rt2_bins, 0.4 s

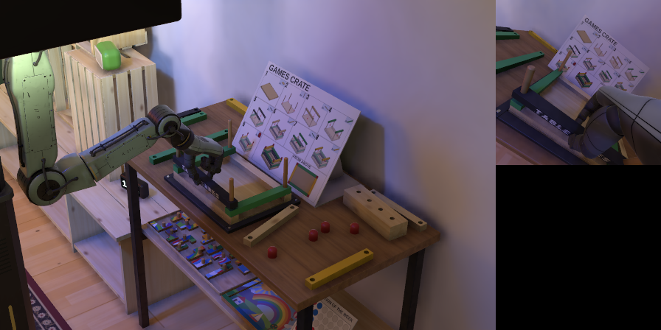R 513 -14 83, 2 1 -100, 100 -4 2, 9, tips 20 36 148, 21 75 150, 8 54 76, -13 51 67. Base. Camera -540 -1614 1289, 51 68 -52, 80 -60 0

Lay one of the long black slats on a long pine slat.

0 128 128 121 128 128 128 255 128 128 128 128 128 128 128 128 128 128 128 128 128 128 128
